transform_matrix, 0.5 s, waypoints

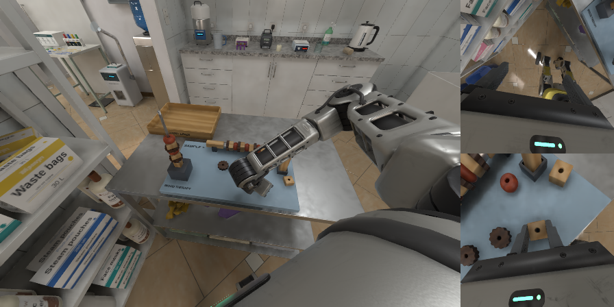R 343 -273 50, 17 -51 -85, -95 -32 1, 33. L 299 271 421, 0 0 -100, 0 -100 0, 110. Head -26 47. Camera 112 -35 545, 62 -30 -73, -44 -90 0
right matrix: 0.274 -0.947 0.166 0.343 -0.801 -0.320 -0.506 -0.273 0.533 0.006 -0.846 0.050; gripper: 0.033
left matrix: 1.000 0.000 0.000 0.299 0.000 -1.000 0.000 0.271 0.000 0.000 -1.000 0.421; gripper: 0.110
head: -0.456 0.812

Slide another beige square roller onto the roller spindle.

right matrix: 0.462 -0.840 0.285 0.379 -0.711 -0.543 -0.446 -0.228 0.529 0.003 -0.848 0.140; gripper: 0.022
